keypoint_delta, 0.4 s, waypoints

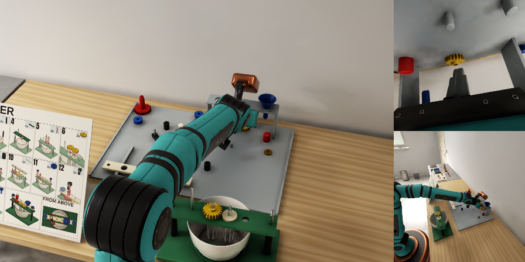R 135 891 1174, 21 63 75, -96 1 27, 0. Base. Camera 1801, 0 62 78, 100 0 0

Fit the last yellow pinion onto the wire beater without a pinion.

R503515511500499501500499501 B500500500
